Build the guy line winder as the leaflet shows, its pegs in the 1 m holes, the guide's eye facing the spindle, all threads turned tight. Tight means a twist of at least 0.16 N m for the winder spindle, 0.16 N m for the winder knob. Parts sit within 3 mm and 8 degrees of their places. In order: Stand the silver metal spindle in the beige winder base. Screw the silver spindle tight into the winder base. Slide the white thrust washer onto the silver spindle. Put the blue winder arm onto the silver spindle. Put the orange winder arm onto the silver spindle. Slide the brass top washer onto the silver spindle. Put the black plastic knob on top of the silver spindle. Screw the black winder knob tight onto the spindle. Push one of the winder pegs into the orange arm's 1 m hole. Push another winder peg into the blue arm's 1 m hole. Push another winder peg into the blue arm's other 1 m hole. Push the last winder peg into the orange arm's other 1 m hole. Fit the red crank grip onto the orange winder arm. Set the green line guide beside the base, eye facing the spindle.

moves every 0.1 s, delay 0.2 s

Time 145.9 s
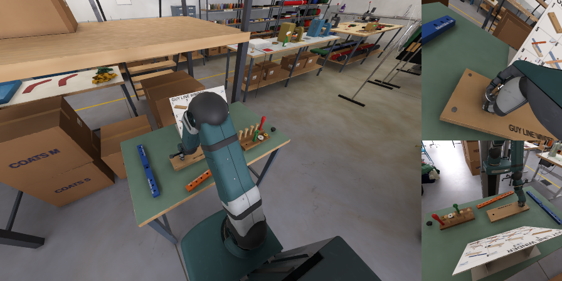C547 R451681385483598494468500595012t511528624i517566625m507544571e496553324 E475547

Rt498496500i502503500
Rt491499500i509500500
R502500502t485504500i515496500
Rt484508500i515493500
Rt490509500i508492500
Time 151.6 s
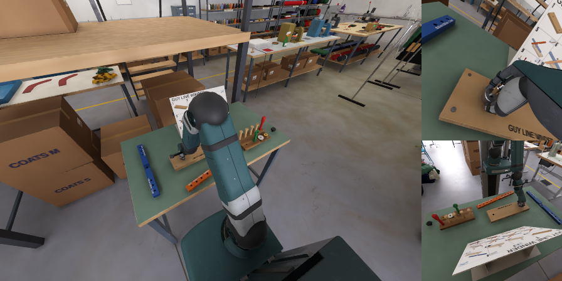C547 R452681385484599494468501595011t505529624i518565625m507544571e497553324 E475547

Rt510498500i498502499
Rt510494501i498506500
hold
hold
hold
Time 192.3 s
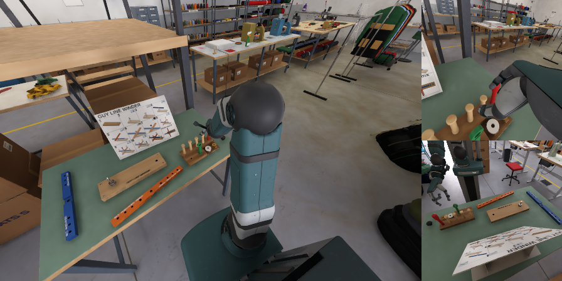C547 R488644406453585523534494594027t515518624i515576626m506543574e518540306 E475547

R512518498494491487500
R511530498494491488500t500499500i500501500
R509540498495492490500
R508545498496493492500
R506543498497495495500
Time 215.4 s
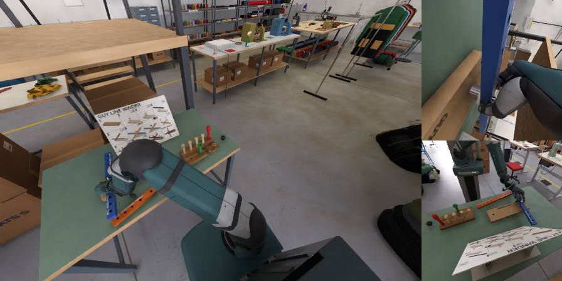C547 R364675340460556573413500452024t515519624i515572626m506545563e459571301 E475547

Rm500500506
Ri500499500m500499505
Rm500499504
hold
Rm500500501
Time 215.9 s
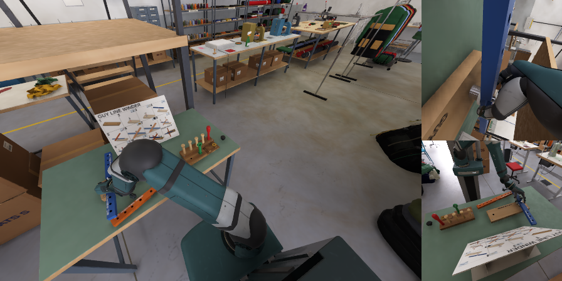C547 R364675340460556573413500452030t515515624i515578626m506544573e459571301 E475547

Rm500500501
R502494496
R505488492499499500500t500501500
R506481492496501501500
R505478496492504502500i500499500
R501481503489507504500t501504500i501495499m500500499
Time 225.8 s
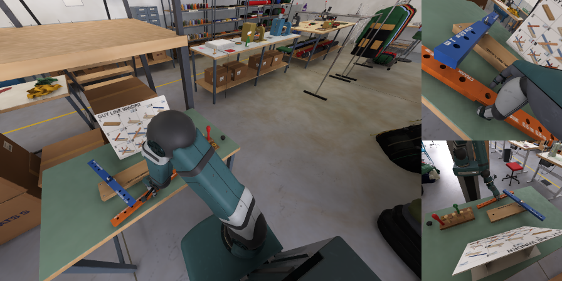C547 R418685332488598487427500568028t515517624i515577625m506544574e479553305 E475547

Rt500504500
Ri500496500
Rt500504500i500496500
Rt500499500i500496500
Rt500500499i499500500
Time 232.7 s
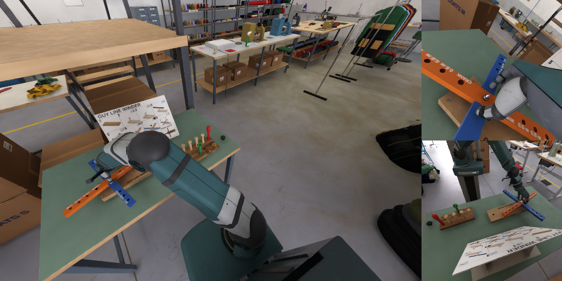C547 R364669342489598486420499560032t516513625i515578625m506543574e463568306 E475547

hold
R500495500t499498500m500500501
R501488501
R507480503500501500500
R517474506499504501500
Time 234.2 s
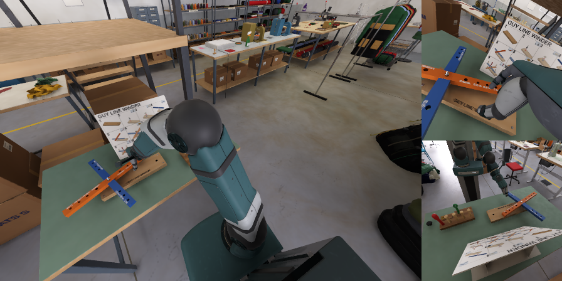C547 R407649353469594486447495584028t515517624i515576625m506544574e496542299 E475547

R553497519498516505500
R553499520498517505500
R552500521498517506500t500502500i500498500
R551500523499518506500t501506500i501494500m500500498
R550501524499518506500t500502500i500498500m500500499
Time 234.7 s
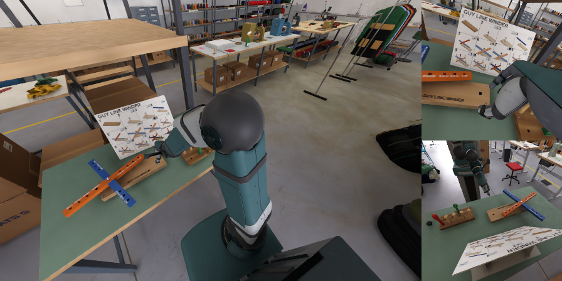C547 R434647362456590494474494596027t515518624i515576625m506544574e510538295 E475547

R549502524499518506500t500499500i500501500m500500501
R548503525500518506500m500500501
R547504526500518506500m500500501
R547506527500517506500
R547508528501517506500
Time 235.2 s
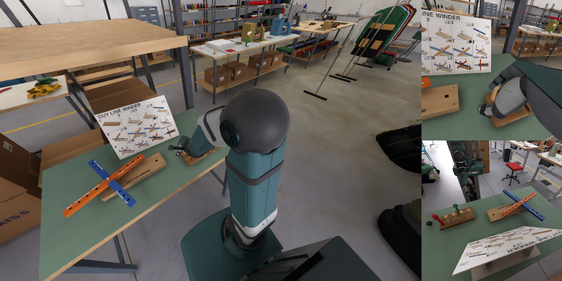C547 R459647374445583509508495600025t515519624i515575625m506543574e515537296 E475547

R546511530501518506500
R546515530501517506500
R545519531502517506500
R543523531502516507500
R541527530502515506500t500503500i500498500
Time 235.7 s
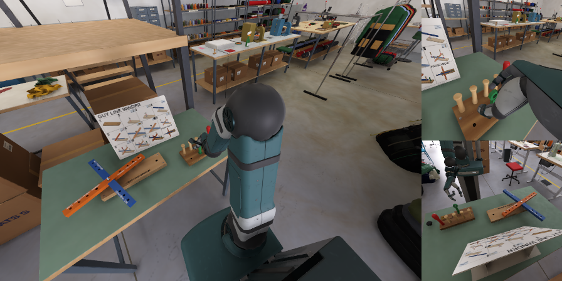C547 R482653390441576528539497592025t515519624i515575625m506543574e517540308 E475547

R540531529502514506500t500507499i500494499m500500498
R535532526502512505500t500502500i500498500m500500499
R528532523502510504500t500498500i500501500m500500501
R519528517502506503500t500496501m500500501
R508522510
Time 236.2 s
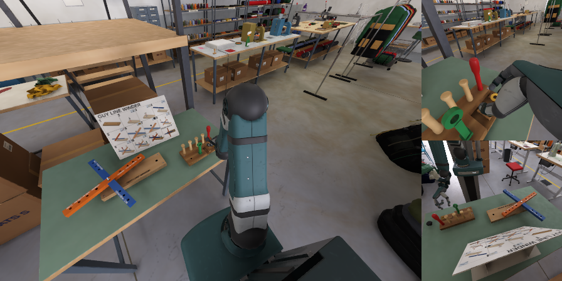C547 R500668405442568544560500580020t515523624i515572625m506543573e519553331 E475547

R502514504
hold
R501501500
hold
hold
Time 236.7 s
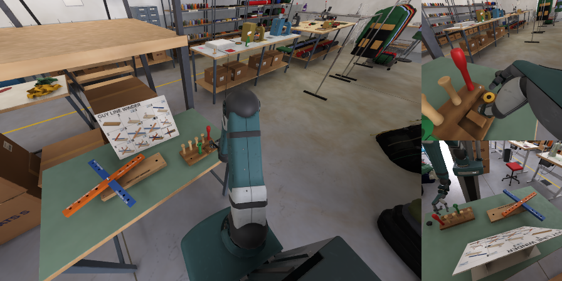C547 R503676409442567547563500577025t515519625i515574625m506543574e519558337 E475547

R503503505500501500500
R505505509
R506508511500501500500
R506510511500501500500
R502512509
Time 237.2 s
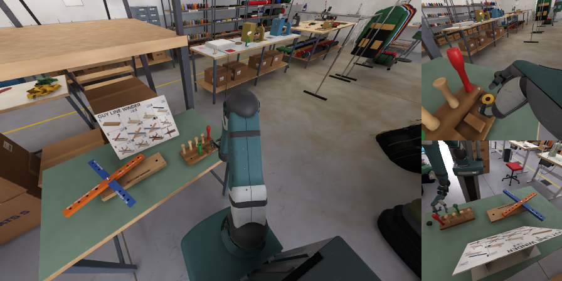C547 R505678412443567548564500577025t515519625i515574625m506543574e520561340 E475547

R499513505
R498512503
R498510502
R499506501
hold
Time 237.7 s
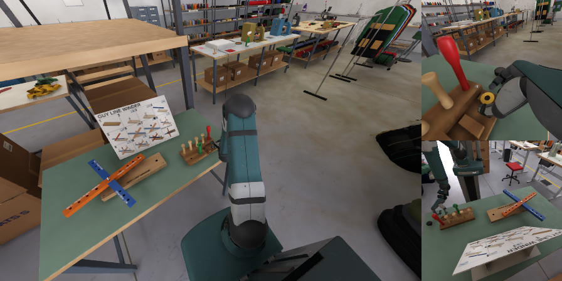C547 R505684415443567548565500576025t515519625i515574625m506543574e519566345 E475547

hold
Rt500507500i500496501
hold
Ri500496500
Rt500505500i500493500
Rt500505500i500493500
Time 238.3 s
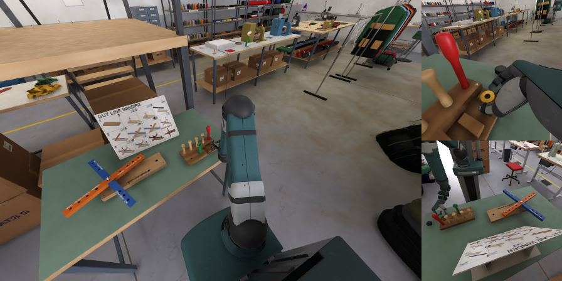C547 R505685415443567548565500576018t515525625i516571626m506543574e519567345 E475547

Rt500505500
Rt500503499i500497499
Rt501506498i501493498m500500498
Rt501508497i501491497m500500497
Rm500500497
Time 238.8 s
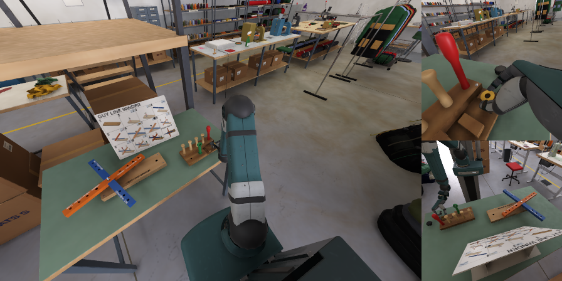C547 R505685415443567548565500576013t515527625i515567626m506543574e519567345 E475547

Rt501509498i501491498m500500497
Rt500510498i501492498m500500497
Rt500509498m500500497
R500498500
R500492500m500500497
R499485500
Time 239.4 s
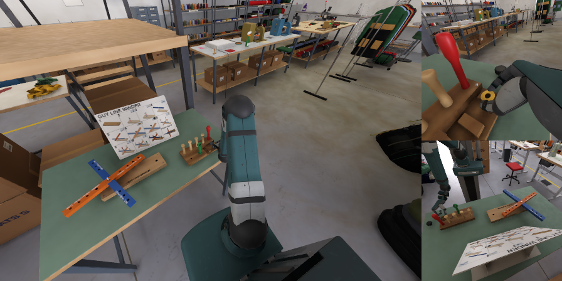C547 R505685415443567548565500576012t515528624i515566625m507544568e519567345 E475547

R494476497500498500500
R488468494500497499500m500500497
R481462491500496500500
R476459488500495500500
R472458486500494500500m500501499
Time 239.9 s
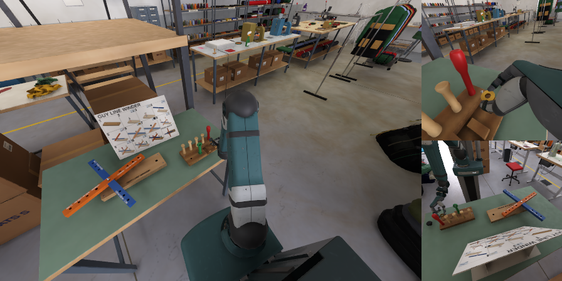C547 R501673413442567547562500578012t515528624i515566625m507544565e518555334 E475547

R469460485500493500500
R465465483500492500500
R461471481500491500500
R456481479499489500500
R453488478500489500500
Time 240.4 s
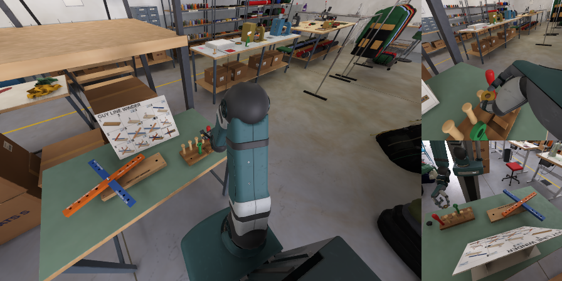C547 R485652405436567539552499586012t515528624i515566625m507545563e516543314 E475547

R452494477500488500500
R450497476500488500500
R450499476500488501500
R450500476500488501500
R451501476499488500500
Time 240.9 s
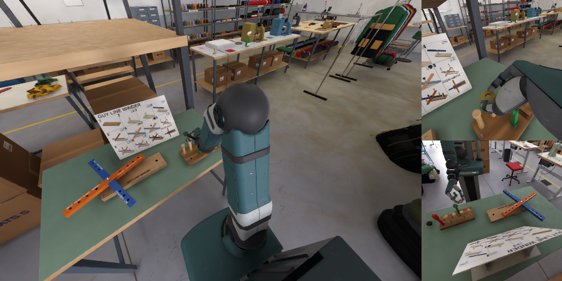C547 R461647392430567525532499595013t515528624i515566625m507545563e510541307 E475547

R450501475499488500500
R450500475500488501500
R451500475500488501500
R450500475500489500500
R450501475500489500500
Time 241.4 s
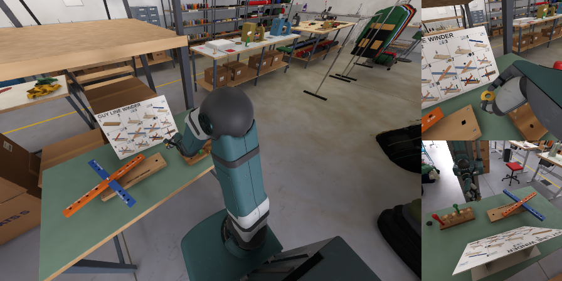C547 R435647379426567509512500599013t515528624i515566625m507545563e503542305 E475547

R451500476500489501500
R451501475500490501500
R451501475500490500500
R451502475500490500500
R451503475500491500500
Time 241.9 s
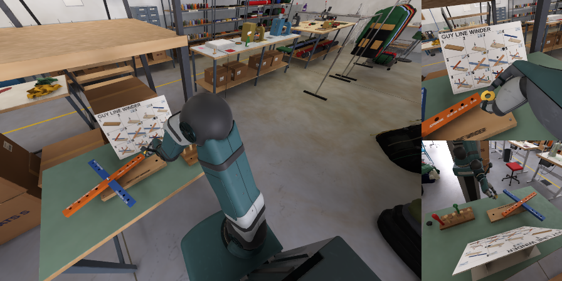C547 R410647365426567494492500600013t515528624i515566625m507545563e493545305 E475547

R451504475500491501500
R452508476500491501500
R453513476500492500500
R455518477499493500500
R458523479500493501500
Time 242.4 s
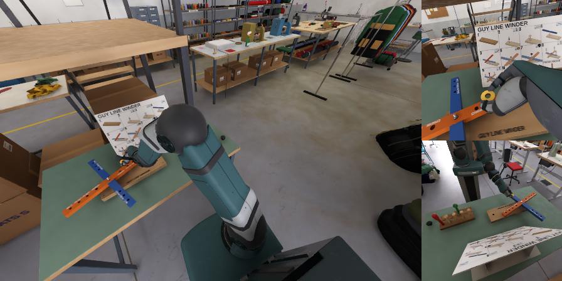C547 R381650351429567480473500596013t515528624i515566625m507545563e480552305 E475547

R465525482500495501500
R474525487500496500500
R486522493
R496517498
R500509499500500501500
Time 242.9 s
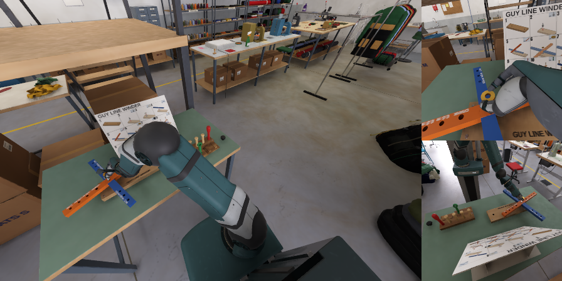C547 R366662342431567474465500594013t515528624i515566625m507545563e467563306 E475547

hold
hold
hold
R500501500
R500503500
R500505500
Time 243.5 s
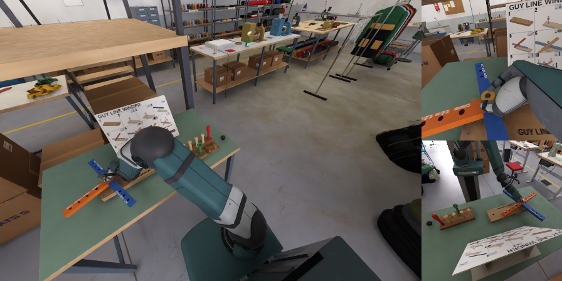C547 R365665342430567474465500594013t515528624i515566625m507545563e465565306 E475547

R500505500
R500505500
R501505500
R501505500
R500505500
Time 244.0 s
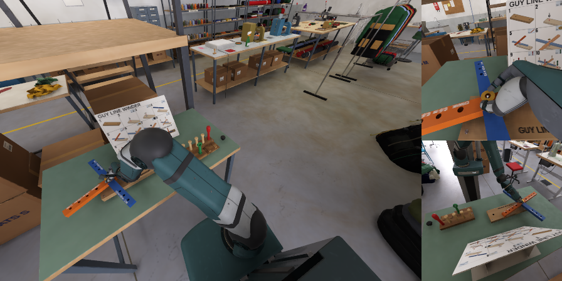C547 R365668342430567474465500594013t515528624i515566625m507545563e464567307 E475547

R500503500
hold
R500501500
hold
hold
hold
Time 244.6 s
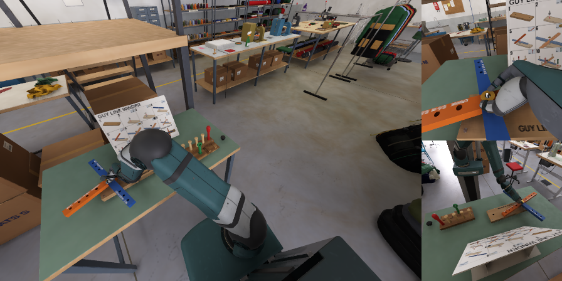C547 R365669342430567474465500594012t516528624i515566625m507545563e464567307 E475547

Rt500504499i500496499
Rt499500500i500499500
Rt500498500i500502500
Rt500496500i500504500
Rt500494500i500507500m500499503
Rt499493500i500507500m500500506
Rt499493500i500506500m500498507
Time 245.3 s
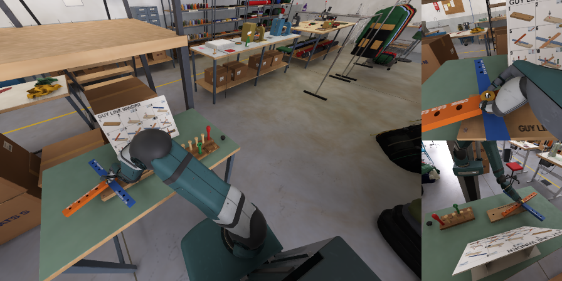C547 R365669342430567474465500594016t516526624i515568625m507545563e464567307 E475547

Ri500504500m500500506
Rt499499500i499503500m500500505
R500498500t500501500
Rt500502500m500500502
Ri500499500m500500501
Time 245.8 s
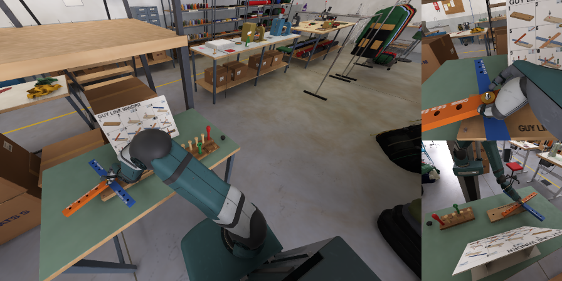C547 R365669342430567474465500594025t515519624i515575625m507544572e464567307 E475547

R500499500i500498500
Ri500497500
hold
R502496501
R506490502500501500500
R513483504500501499500
R522476507501502498500
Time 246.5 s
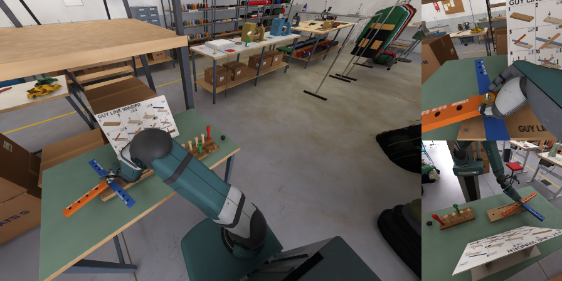C547 R366668342430567474465500594023t515520624i515573625m507544574e465565306 E475547

R531473510502502497500
R539474513504502496500
R544477514505502495500i500501500
R546481514504502494500
R547485515504502493500t500499500
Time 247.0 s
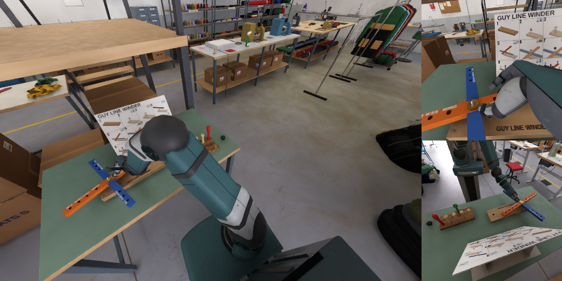C547 R382655347433571479468497595023t515520624i515573625m507544574e480552304 E475547

R548489516504502493500
R549493517504503493500
R550496518504503492500
R549498520504504492500i500501500
R549499521503504492500
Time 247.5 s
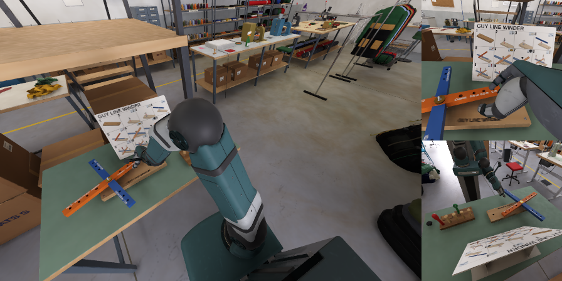C547 R408649356441580488472493596024t515519624i515574625m507544574e496543301 E475547

R549499521503505492500t500499500
R549499522503505492500
R549500524503505492500i500501500
R549500525502505492500
R548500526502506492500t500499500
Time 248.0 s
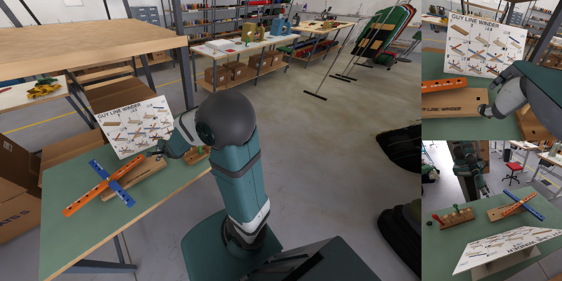C547 R434648367452588498479491597025t515519624i515575625m507544574e507539299 E475547

R548500527502506492500
R548500528501506492500
R547500530500506492500
R547500531500505492500t500499500i500501500
R547500532500505492500
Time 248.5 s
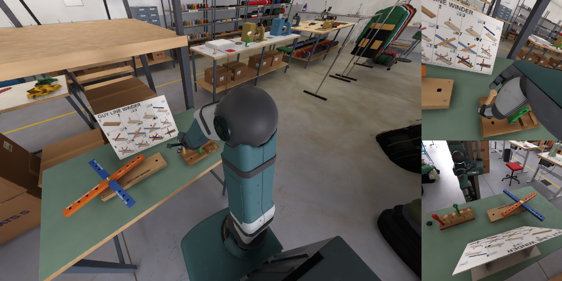C547 R459648381465593504488491599026t515518624i515576625m507544574e514538299 E475547

R546500533500505492500
R546500534500504492500
R545501534499504492500t500499500i500501500
R545502535499504492500
R544504536499503493500
